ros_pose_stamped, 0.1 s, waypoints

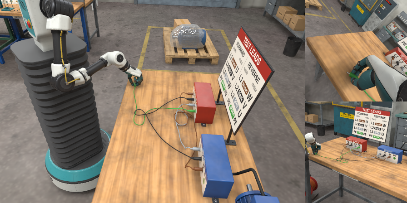R 323 -318 15, 0 0 -100, 93 -37 0, 9, tips 15 33 125, 24 57 125, 6 57 125, -10 41 63, -21 39 57. Base. Camera -364 -1278 780, 52 60 -61, 77 -64 2
pose: {position: {x: 0.3230, y: -0.3179, z: 0.0149}, orientation: {x: -0.829, y: -0.560, z: -0.002, w: 0.001}}
gripper: {position: 0.0089}
thumb: {thumb_x: 0.0151, thumb_y: 0.0328, thumb_z: 0.1245}
index: {index_x: 0.0240, index_y: 0.0565, index_z: 0.1253}
middle: {middle_x: 0.0064, middle_y: 0.0569, middle_z: 0.1254}
ring: {ring_x: -0.0098, ring_y: 0.0407, ring_z: 0.0633}
little: {little_x: -0.0210, little_y: 0.0395, little_z: 0.0570}
base: {forward: 0.0000, left: 0.0000, turn_left: 0.000}

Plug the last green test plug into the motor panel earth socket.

pose: {position: {x: 0.3224, y: -0.3236, z: 0.0449}, orientation: {x: -0.829, y: -0.559, z: -0.002, w: 0.000}}
gripper: {position: 0.0000}
thumb: {thumb_x: 0.0161, thumb_y: 0.0478, thumb_z: 0.1205}
index: {index_x: 0.0220, index_y: 0.0491, index_z: 0.1228}
middle: {middle_x: 0.0061, middle_y: 0.0509, middle_z: 0.1226}
ring: {ring_x: -0.0097, ring_y: 0.0406, ring_z: 0.0587}
little: {little_x: -0.0201, little_y: 0.0395, little_z: 0.0552}
base: {forward: 0.0001, left: -0.0001, turn_left: 0.000}
